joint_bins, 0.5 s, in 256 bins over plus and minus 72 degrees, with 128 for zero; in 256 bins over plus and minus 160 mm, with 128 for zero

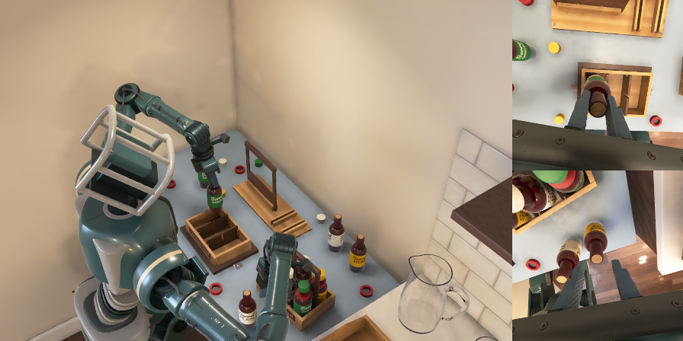R joints 119 83 -107 132 -69 103 -122, 270 -318 185, -21 2 -98, -13 -99 0, 43. L joints 117 49 -101 126 101 -83 67, 375 155 216, 17 -4 -98, -16 -99 1, 23. Torso joints 354. Base. Camera -226 -1058 1440, 40 63 -66, 84 -55 -2

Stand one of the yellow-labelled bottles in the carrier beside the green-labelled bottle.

117 130 122 131 114 117 126 80 118 129 122 133 114 135 131 31 128 128 128 128
